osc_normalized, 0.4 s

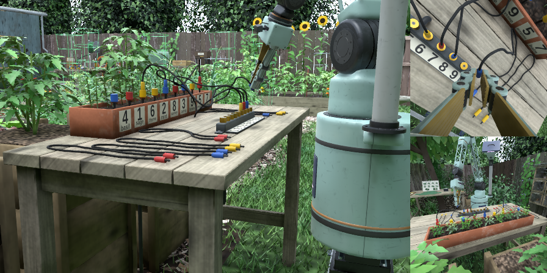R 424 -404 141, 38 -15 -91, 49 -80 34, 11. Camera 20 1204 228, 35 -92 -18, -93 -36 1

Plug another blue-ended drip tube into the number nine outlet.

[-0.006, 0.040, -0.061, 0.295, -0.164, 0.312, 1.00]
